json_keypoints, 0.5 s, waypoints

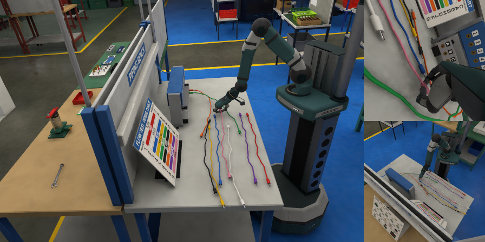R 419 -270 12, -7 -35 -93, 98 -19 0, 1, tips 18 35 105, 19 58 107, 6 44 64. Base. Camera 1118 1064 964, -25 -79 -55, -93 36 -9
{"arm": {"points": [426.9, -228.0, 124.3, 408.3, -268.3, 12.3, 429.3, -272.3, 12.3], "thumb": [17.7, 34.5, 105.5], "index": [18.8, 57.7, 106.5], "middle": [6.4, 44.2, 64.4]}, "base": [0.0, 0.0, 0.000]}

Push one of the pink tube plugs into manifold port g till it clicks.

{"arm": {"points": [428.9, -273.7, 214.8, 404.0, -315.4, 104.7, 423.5, -319.6, 103.7], "thumb": [19.5, 47.1, 99.2], "index": [20.8, 46.3, 100.7], "middle": [6.4, 44.9, 62.7]}, "base": [0.1, 0.0, 0.000]}
